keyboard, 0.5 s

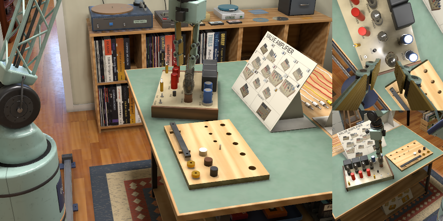R 77 584 1593, -1 100 2, 85 1 -52, 39. Camera 809, 0 45 89, 100 0 0

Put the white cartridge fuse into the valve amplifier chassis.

> d38 f16 s112 x22
